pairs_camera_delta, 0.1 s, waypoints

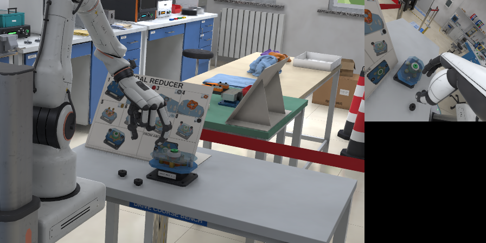R -112 47 1925, -6 96 27, 89 17 -42, 70, tips 21 22 177, 34 113 178, 9 114 178, -14 58 94, -31 55 84. Base. Camera 1565, 7 -96 -27

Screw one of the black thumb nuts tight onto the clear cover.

position x=-23 y=-4 z=-4 rotation rx=+0.5 ry=-6.7 rz=-1.9 grip=-5 thumb thumb_x=+0 thumb_y=-3 thumb_z=+0 index index_x=+0 index_y=-1 index_z=+0 middle middle_x=+0 middle_y=-2 middle_z=+0 little little_x=+0 little_y=+0 little_z=+0 | base forward=+0 left=-1 turn_left=+0.0
